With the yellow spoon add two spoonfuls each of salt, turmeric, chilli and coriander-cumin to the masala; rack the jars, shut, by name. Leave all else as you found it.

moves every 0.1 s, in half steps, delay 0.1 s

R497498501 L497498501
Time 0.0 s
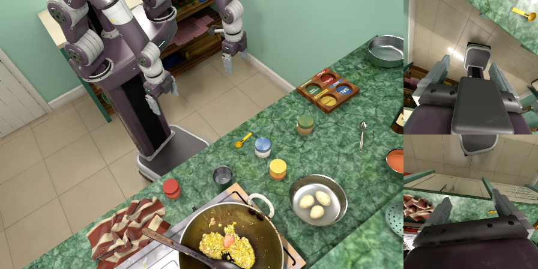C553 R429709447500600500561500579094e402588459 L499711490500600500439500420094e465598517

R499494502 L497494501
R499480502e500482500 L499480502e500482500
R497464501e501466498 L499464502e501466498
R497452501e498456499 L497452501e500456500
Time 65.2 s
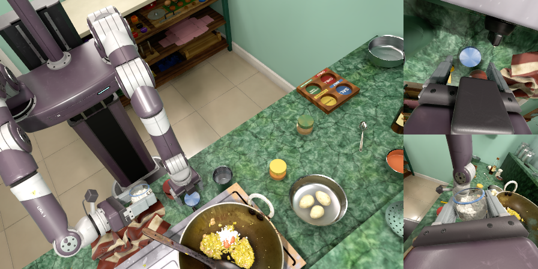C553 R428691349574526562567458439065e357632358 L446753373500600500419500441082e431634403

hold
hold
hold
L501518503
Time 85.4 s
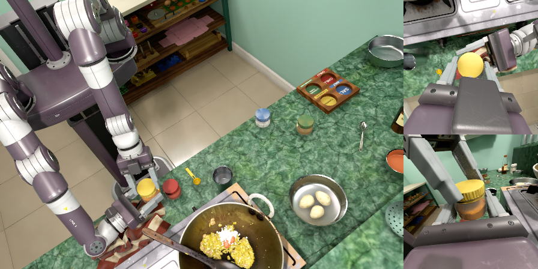C553 R425714363572500569569500428063e357662361 L422708359509591459402500479057e410592413

hold
hold
L498500504500500500521
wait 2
L499498502
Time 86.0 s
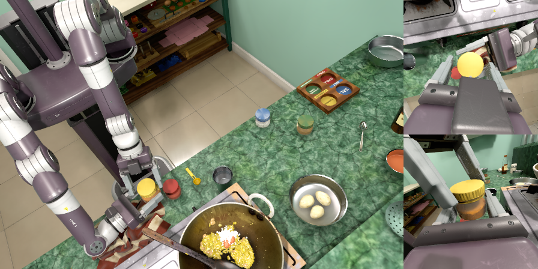C553 R425714363572500569569500428063e357662361 L422708359509591459402500479078e410592413

L499484502501504498500
L499462502503512495500
L498458504509534484500
L498476504517568473500
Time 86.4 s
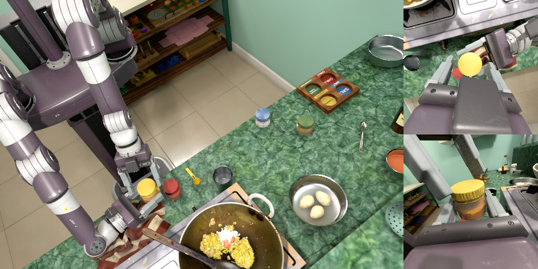C553 R425714363572500569569500428063e357662361 L422703359508591460401503487078e409590415

L499490502523590467500e501498494
R500498500 L499496502523598467500e502502492
L499496502522600471500
L500496504521600473500
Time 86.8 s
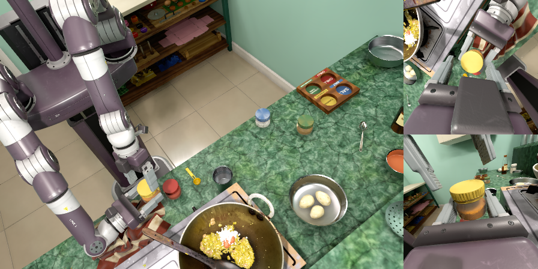C553 R425714363572500569569500428063e357662361 L421701359506596472425523562078e409588415

L500496504520602476500
L499494502520602479500
L499496502519602481500
L499496502519604485500
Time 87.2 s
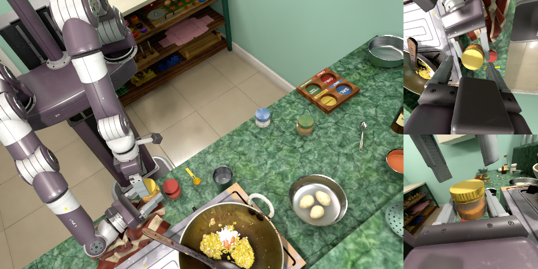C553 R425714363572500569569500428063e357662361 L422700360504599484494517598078e410589413

L500496504519604490500
L500494504517604493500
L498496504515600497500
L499496502513588498500
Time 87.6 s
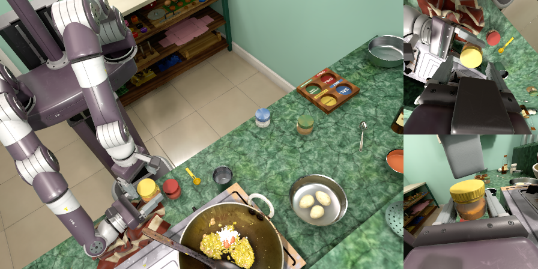C553 R425714363572500569569500428063e357662361 L421699360501600496566503575078e410591410

L501496503509562500500
L498496504504528500500
L498498504
hold
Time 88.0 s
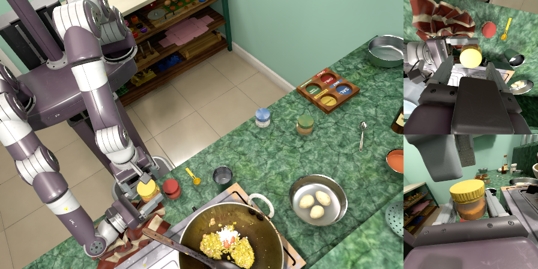C553 R425714363572500569569500428063e357662361 L421699360500600500585500553078e410592409

hold
hold
L501516503
L502534501
L502540501
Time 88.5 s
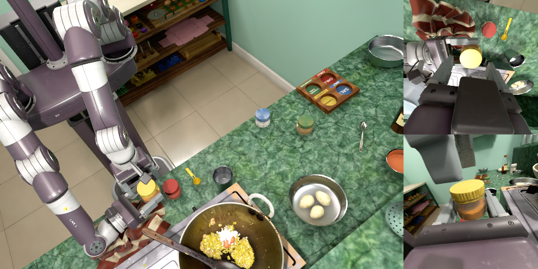C553 R425714363572500569569500428063e357662361 L421702360500600500585500553078e411595407

L501534503
L501518503
hold
hold
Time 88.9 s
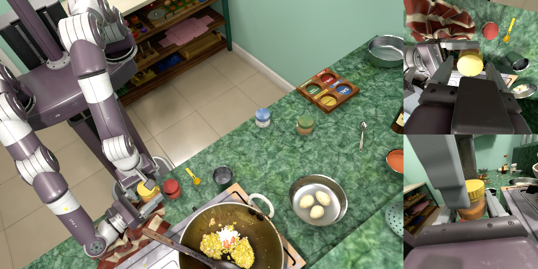C553 R425714363572500569569500428063e357662361 L422708360500600500584500554078e411598406

L498498504500500500472
hold
hold
hold
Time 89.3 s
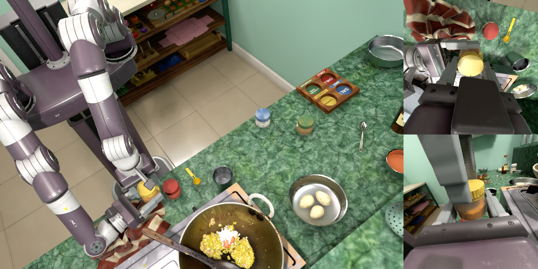C553 R425714363572500569569500428063e357662361 L422708360500600500584500554057e411598406

hold
L501498503498500499490
hold
hold
L499498502500484500500
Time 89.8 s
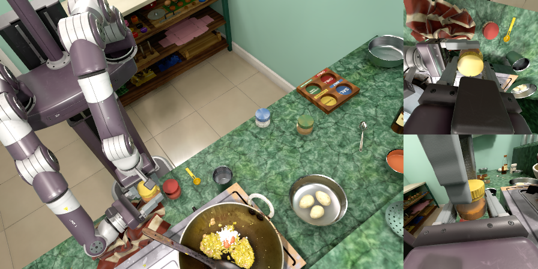C553 R425714363572501569569500428063e358662361 L422708360500600500584500554057e411598406

L499498502500464500500
L502500501499430502500
L502500501497402501500
R502498501499510497500 L500498500498388499500
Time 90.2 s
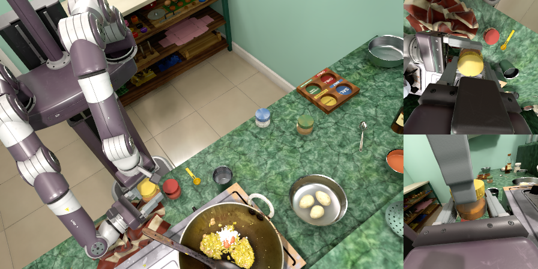C553 R424714364570501572572501430063e358663360 L422708360500600500563500578057e411598406

L499498502500388500500
L499498502499392502500
L499498502499392502500
L499498502500392500500
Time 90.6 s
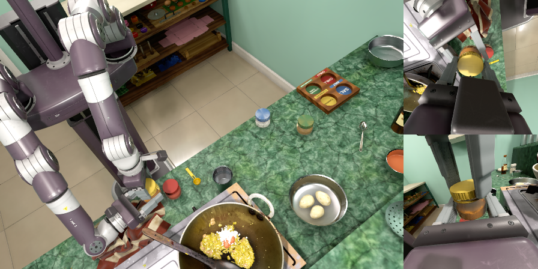C553 R425714363572501569569500428063e357662361 L422708360500600500484500599057e411598406

L501498503500394500500
L501498503499394502500
L499498502499394502500
L499498502500394500500
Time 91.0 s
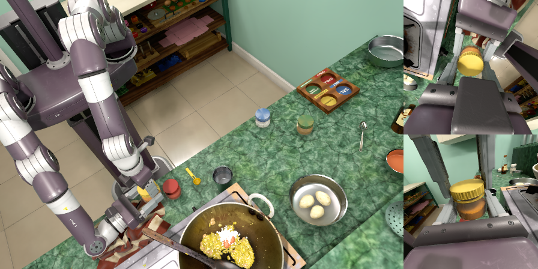C553 R425714363572501569569500428063e357662361 L422707360500600500412500548057e411598406

L499498502500394500500
L499498502499394502500
L501498503499394502500
L501498503500394500500
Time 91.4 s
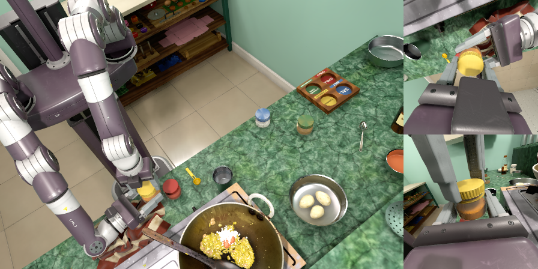C553 R425714363572500569569500428063e357662361 L422707360500600500405500470057e411598406

L498498504500392500500
L499498502499392502500
R499498502500500500500 L499498502499394502500
L499498502500394500500
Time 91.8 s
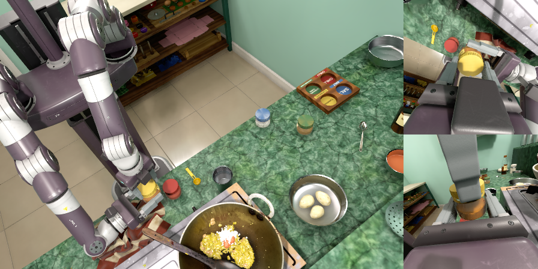C553 R425714363572500569569500428063e357662361 L422707360500600500456500410057e411598406

L499498502500394500500
L498498504499394502500
L500498504499394502500
L501498503499394502500
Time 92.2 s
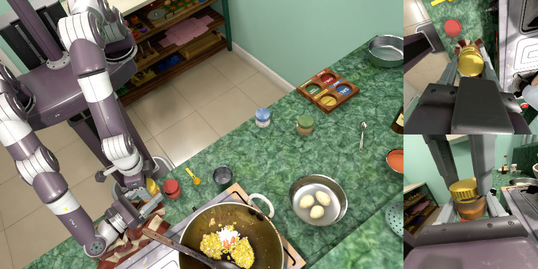C553 R425714363572500569569500428063e357662361 L422707360500600500535500406057e411598406

L499498502499394502500
L499498502500392500500
L499496502500398500500
L499490502500428500500
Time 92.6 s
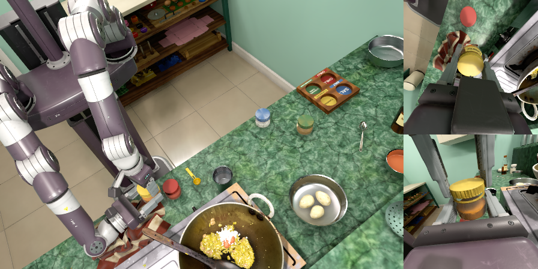C553 R425714363572500569569500428063e357662361 L422707360500600500592500460057e411598406

L498486504500458500500
L500490504500482500500
hold
L499498502
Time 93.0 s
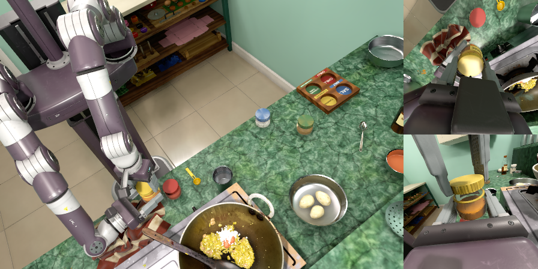C553 R425714363572500569569500428063e357662361 L422705360500600500598500478057e411597407

hold
L499494502
L501474503500510500500
L502452505500522500500
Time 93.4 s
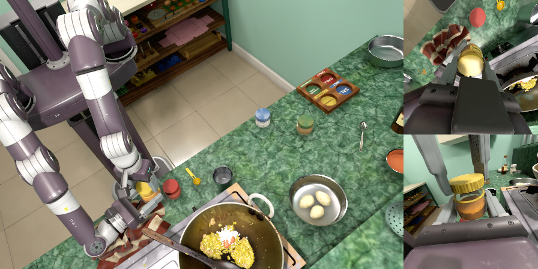C553 R425714363572500569569500428063e357662361 L422704360500600500597500477057e411596407

L510440515500548500500
L522446526500570500500
L543490542500572500500
R501494503498500499500 L560534557501564498500
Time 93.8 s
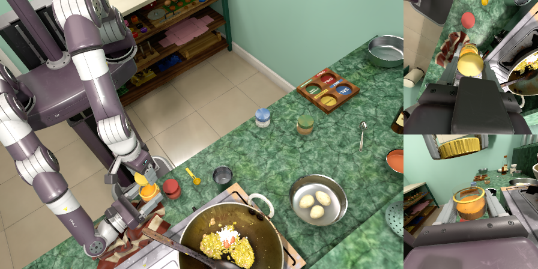C553 R424714363572500569569500428063e357662361 L427694365500600500576500435057e413588413

R496480498492500498500 L568556564501560498500
R490462493486500497500 L569560562500560500500
R486450492481498497500 L563568552498566499500
R484446491478498495500 L554578538499576497500
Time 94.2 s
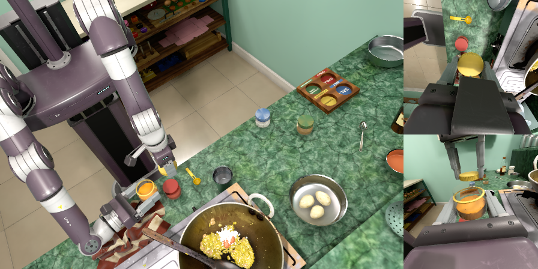C553 R423709362573504568569493427063e357656360 L440706377499600500544500410057e421591415

R487444486476498494500 L536590508499584497500
R492448482475498496500 L518598480499590497500
R503456474473498495500 L506602467499590497500
R512464470473500495500 L499604468498588499500
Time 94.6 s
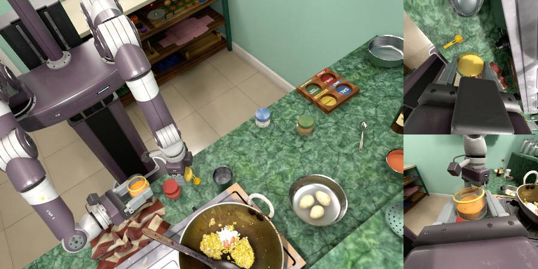C553 R422698358573514567568478431063e355640359 L447727377499600501481501402057e429607410

R520470468474500493500 L498606478496588498500
R524476468476500494500 L499606490496582498500
R524480472478500495500 L497600496498560499500
R519486478481500497500 L498588499498538499500
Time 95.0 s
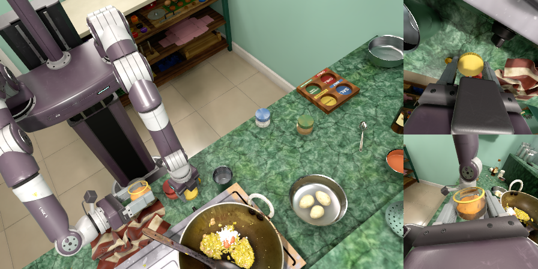C553 R427692350574524563567460437063e356634358 L447753373499600501425500434057e431634404

R508492489 L497562501498520499500
L498538499496506498519
L497518501
hold
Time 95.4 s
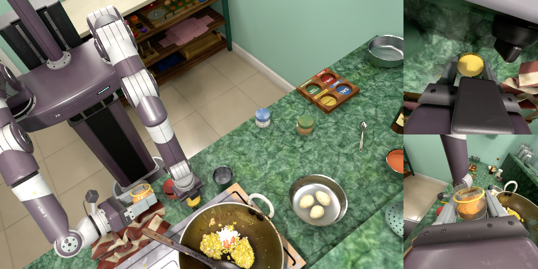C553 R428691348574526562567457439063e357633358 L447762373500600500420500441076e431644404

hold
R501498503
hold
hold
L498478504
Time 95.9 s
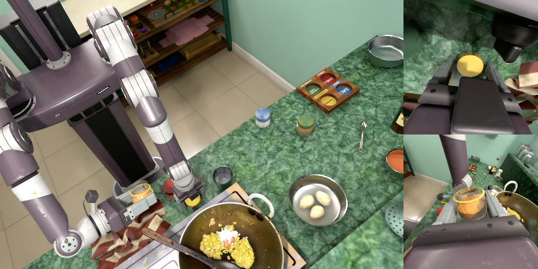C553 R428691348574526562567458439063e357634358 L447762373500600500420500441076e431644404

L498454504498500499500
L503426499488504493500
L506412506475506487500
L514436537467502482500
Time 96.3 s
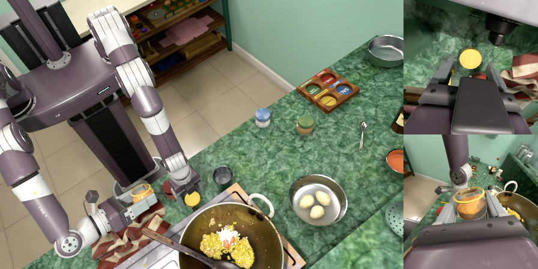C553 R428691348574526563567458439063e357634358 L448749373506599490418499443076e430628405

L520472572461496479460
L519500590461494475460
L510512594465496472460
L482516584469502474500
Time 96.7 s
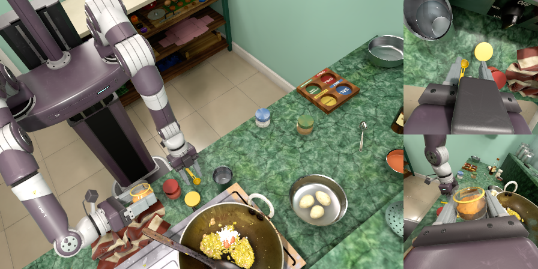C553 R428691349574526562567458439063e357634358 L451747391523590464419497441034e434625415

L458516568470508475500
L457512550476508480500
L467508532484506487500
L481504515492504493500
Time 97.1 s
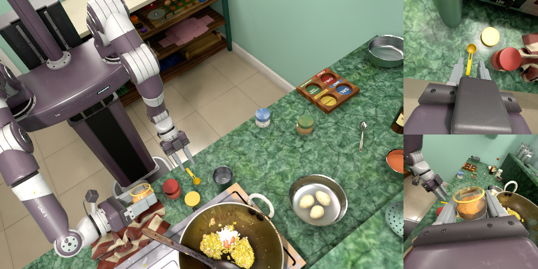C553 R428691348574526562567458439063e357634358 L443749401533579449416499445034e432635418

hold
L499500502
hold
hold
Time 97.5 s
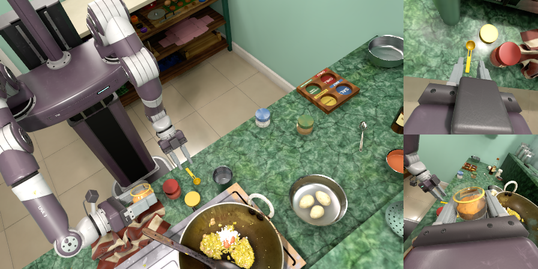C553 R428691348574526562567458439063e357634358 L442750402534578447416500446034e431638419

hold
L501512498487498491500
L504524497475496484500
L505528498470496479500
L504526500468496478500
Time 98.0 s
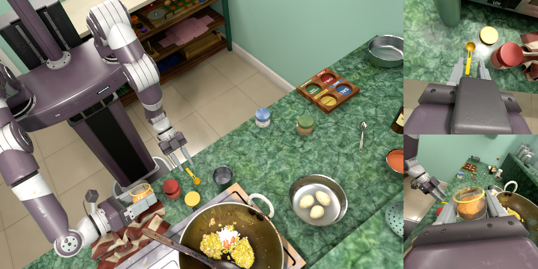C553 R428691348574526562567458439063e357634358 L443753401540568439417500445034e428650421

L502522501476498485500
L498518504484498491500
L498516504491498495500
L499514502496500495466
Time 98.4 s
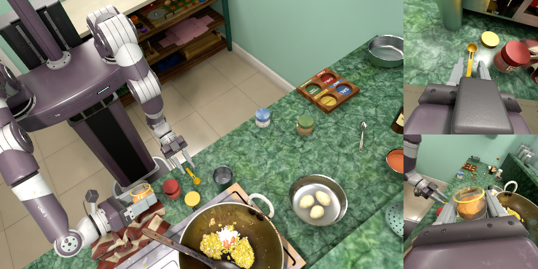C553 R428691348574526562567458439063e357634358 L443758401548554431418500443034e426661424

L499508502
hold
hold
hold
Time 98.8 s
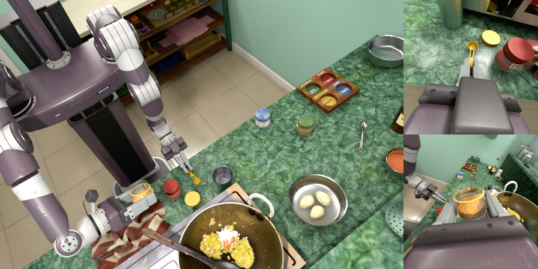C553 R428691348574526562567458439063e357634358 L443760401549551429418500443010e425664425

hold
L499478502
L499452502503500504500
L501424498511500508500
L501406498522500514500
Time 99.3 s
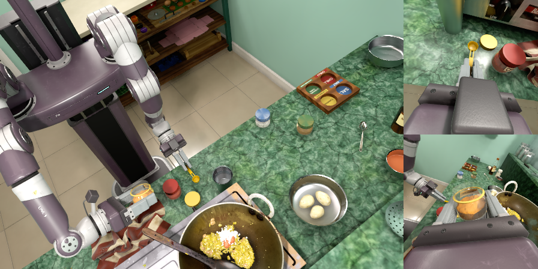C553 R429691348574526563567458439063e357634358 L443750401547556432418500443010e427653422

L500396500527502517500
L500394500528502520500
L500394496530502521500
L497394489532504520500
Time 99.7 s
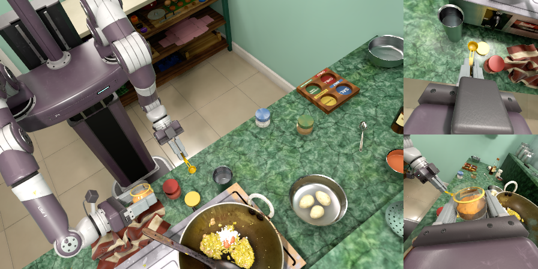C553 R428691348574526563567458439063e357634358 L444731401538573443417500444010e429626420

L489398478534508521500
L479402468534512521500
L471406457532516517500
L466410450528518515500
